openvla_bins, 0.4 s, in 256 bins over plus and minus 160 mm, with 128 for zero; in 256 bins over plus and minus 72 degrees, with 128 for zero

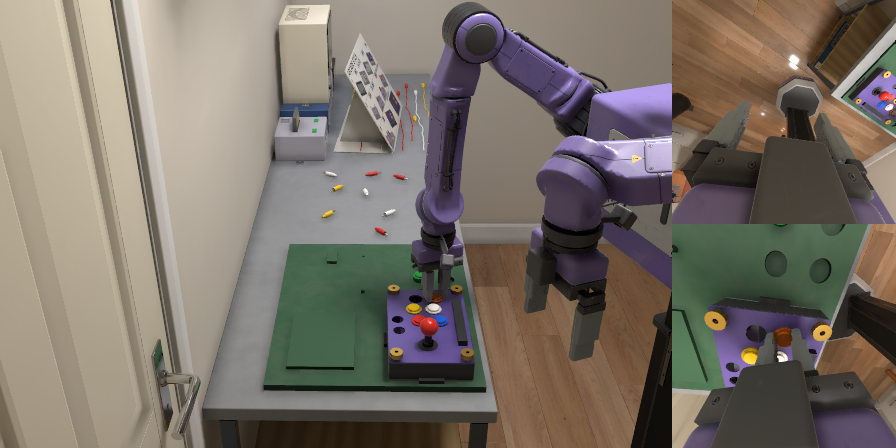R 207 143 1588, 2 87 49, 96 -15 22, 23. L 281 128 966, 2 87 49, -32 -46 83, 94. Base. Camera 982, -2 -87 -49

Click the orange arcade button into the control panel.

127 128 128 128 128 128 103 128 128 128 128 128 128 255 128 128 128
